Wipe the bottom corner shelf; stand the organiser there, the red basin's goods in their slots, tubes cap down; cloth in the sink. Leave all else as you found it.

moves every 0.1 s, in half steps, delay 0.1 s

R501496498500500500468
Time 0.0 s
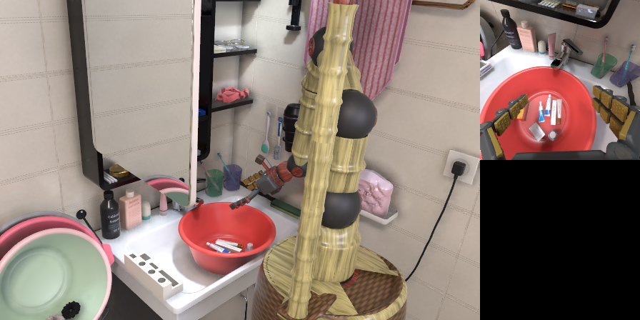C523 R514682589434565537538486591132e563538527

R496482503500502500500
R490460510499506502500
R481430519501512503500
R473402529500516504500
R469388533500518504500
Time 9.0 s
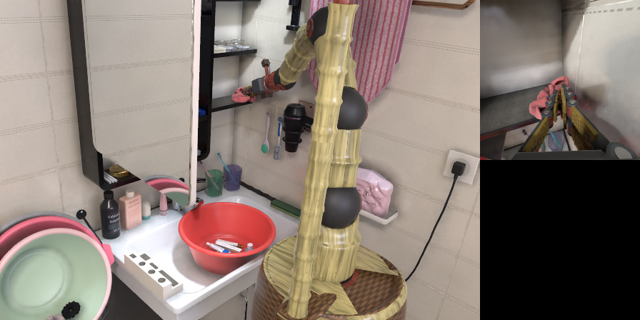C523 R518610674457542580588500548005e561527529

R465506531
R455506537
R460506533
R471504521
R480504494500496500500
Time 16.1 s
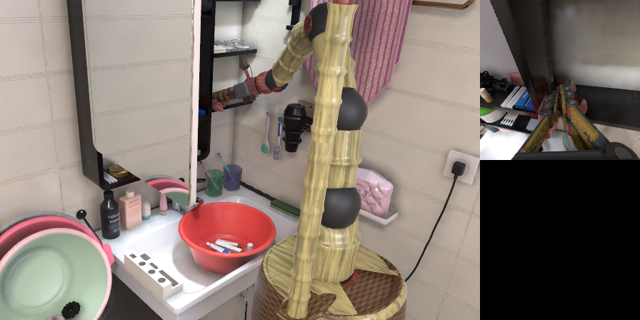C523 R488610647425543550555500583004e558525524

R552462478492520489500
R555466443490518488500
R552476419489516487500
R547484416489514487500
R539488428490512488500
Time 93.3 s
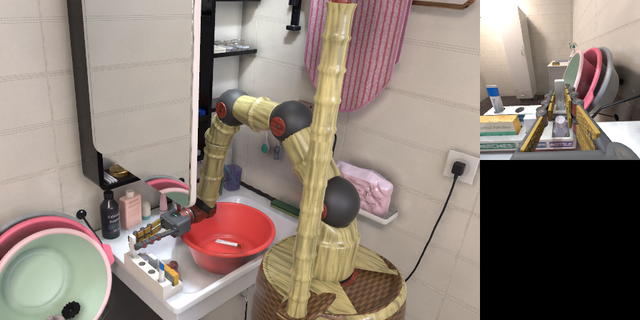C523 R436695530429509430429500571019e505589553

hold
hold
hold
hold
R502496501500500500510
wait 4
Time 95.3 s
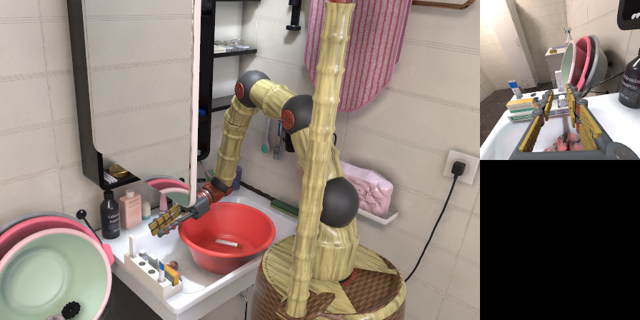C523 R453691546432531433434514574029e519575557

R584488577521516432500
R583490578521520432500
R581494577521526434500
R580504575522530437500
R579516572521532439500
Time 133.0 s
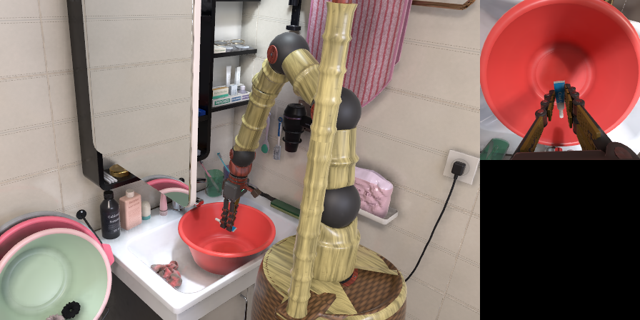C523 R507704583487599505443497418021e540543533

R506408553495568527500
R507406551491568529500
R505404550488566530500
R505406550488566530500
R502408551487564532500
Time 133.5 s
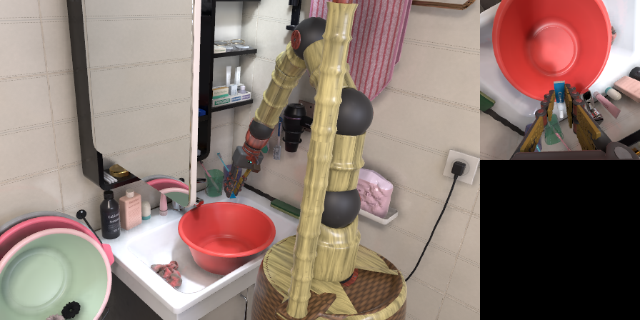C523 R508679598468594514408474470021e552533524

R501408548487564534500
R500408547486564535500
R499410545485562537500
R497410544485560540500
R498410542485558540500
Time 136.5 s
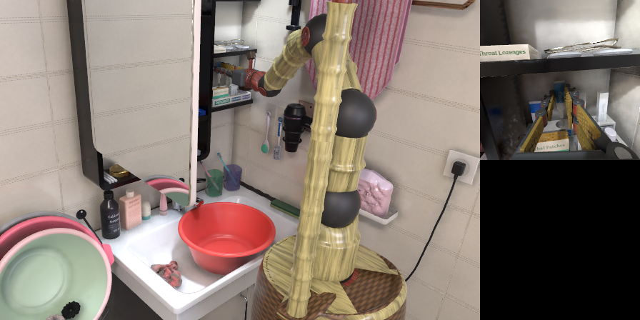C523 R491586664437501578578501563021e557531521

hold
R499496497
hold
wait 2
R501496494
R499496493
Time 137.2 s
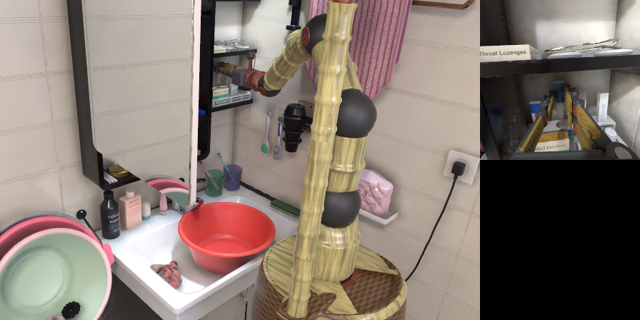C523 R491586664437501578578501563021e557531521

hold
hold
hold
R500498496
R502500492499500502500
R502504492
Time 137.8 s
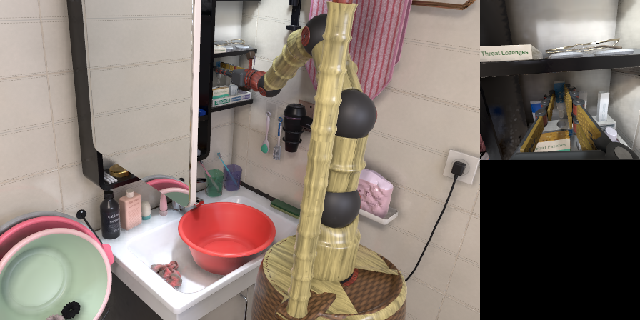C523 R491586663437501578578501563021e557531521

R501506494
R500506496
R500506496
R501506494
R503508495
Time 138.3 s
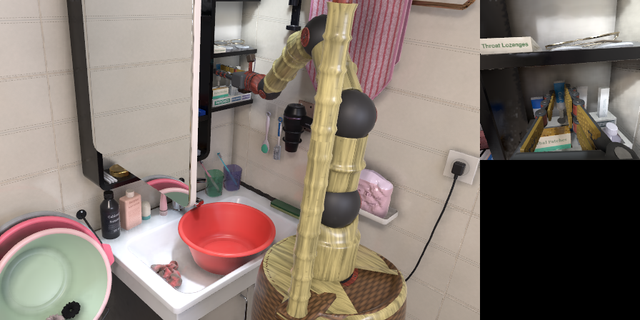C523 R491589662437501578578502563021e557532521

R502506496
R500506496
R500506496
R500506496
R502506496
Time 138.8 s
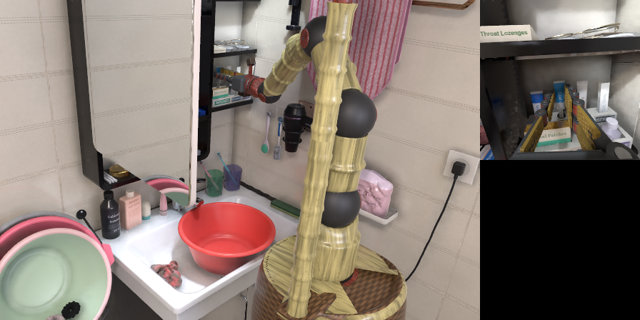C523 R491592662437501578578502562021e557532522

R502506496
R501506494
R501506494
R500508496
R500508496
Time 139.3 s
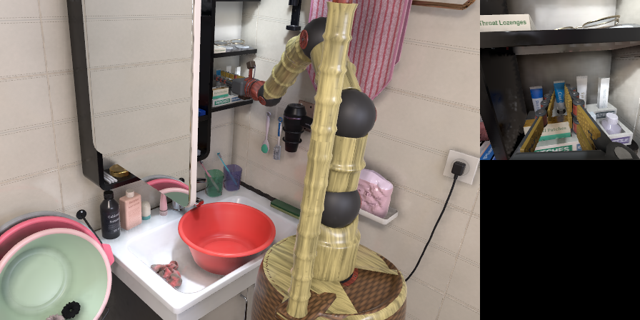C523 R491594662438501578578502562021e557533523

R500504496
hold
hold
hold
R502496496500500500510
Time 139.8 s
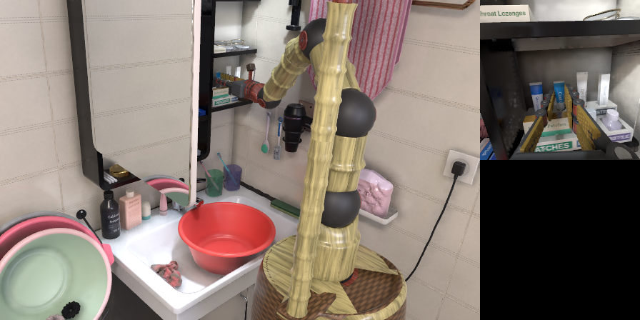C523 R491596662437501578578502562021e556534524

hold
hold
hold
hold
hold
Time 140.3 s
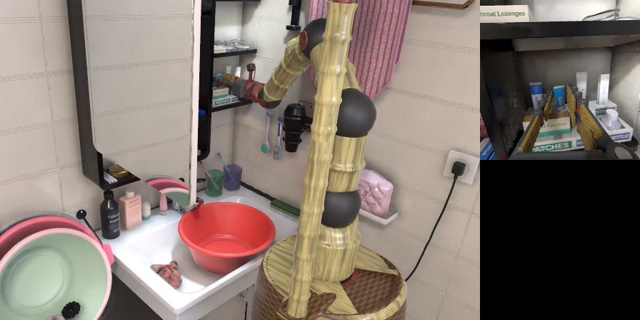C523 R492596662438501578578502562031e556534524

R504494488
R512494477
R523490458499500497539
R535486439494500494500
R542482421482500486500
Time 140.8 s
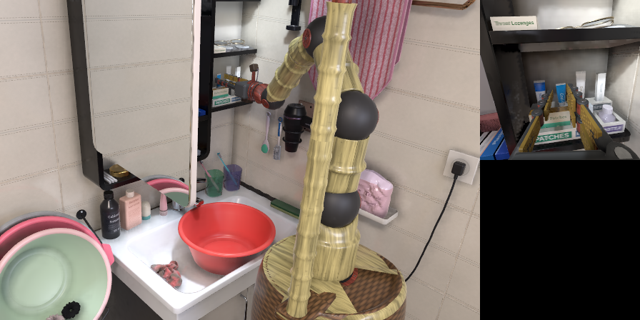C523 R495595656438503578578501562031e558532520

R549480408468502474500
R551480409465502468500
R546482423469502470500
R537488440472502476500
R528490461478502482500
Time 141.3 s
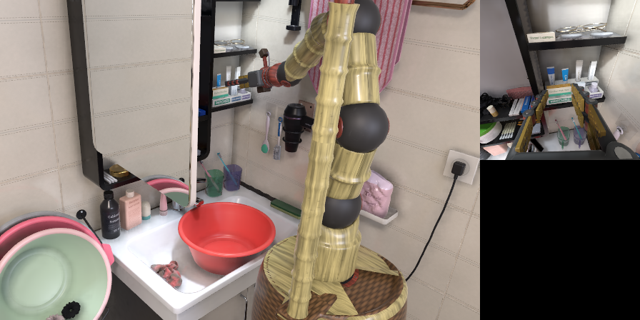C523 R507591633443536574579500561057e565519493

R520494475484500487500
R510496485
R506498494497500496500
hold
R501496498
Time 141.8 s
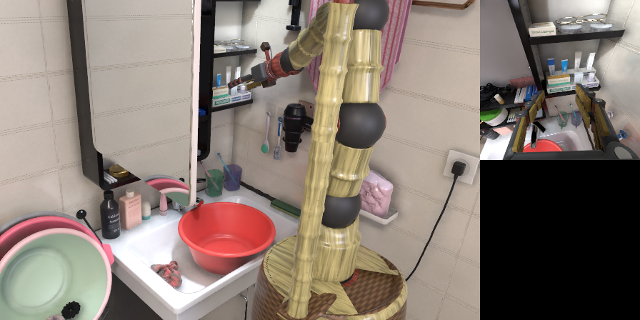C523 R510590628447547570580500560070e567514486

hold
hold
hold
hold
hold
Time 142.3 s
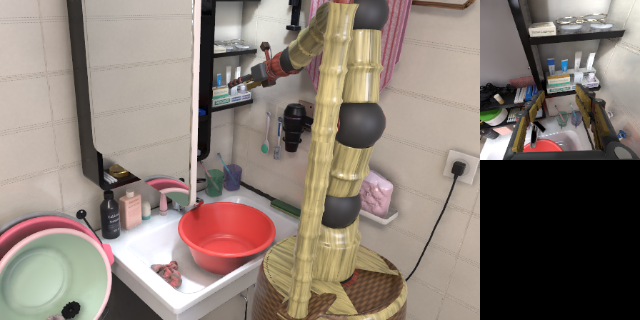C523 R510590628447547570580500560070e567514486

hold
hold
hold
hold
hold
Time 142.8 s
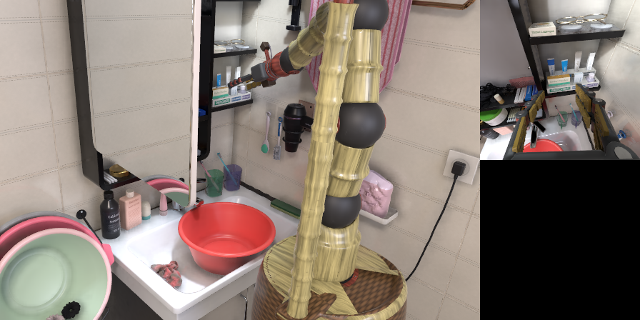C523 R510590628447547570580500560070e567514486

done
